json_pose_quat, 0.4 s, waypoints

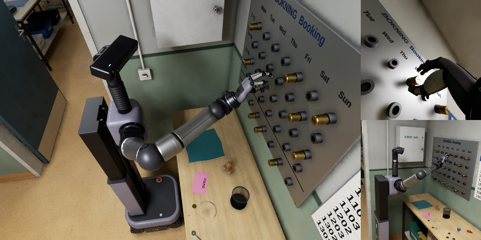R 610 -190 1492, 100 0 -1, 1 0 100, 41, tips 12 13 105, 20 66 106, 5 66 105, -8 34 56. Base. Camera 279 -757 1994, 2 66 -75, 99 -12 -7
{"arm": {"position": [0.610, -0.190, 1.492], "rotation": [0.501, 0.501, 0.502, 0.497], "gripper": 0.041, "thumb": [0.012, 0.013, 0.105], "index": [0.020, 0.066, 0.106], "middle": [0.005, 0.066, 0.105], "ring": [-0.008, 0.034, 0.056]}, "base": [0.000, 0.000, 0.000]}

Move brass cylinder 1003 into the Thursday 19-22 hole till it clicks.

{"arm": {"position": [0.648, -0.218, 1.520], "rotation": [0.499, 0.505, 0.511, 0.484], "thumb": [0.013, 0.012, 0.105], "index": [0.020, 0.066, 0.105], "middle": [0.004, 0.066, 0.105], "ring": [-0.008, 0.033, 0.056]}}
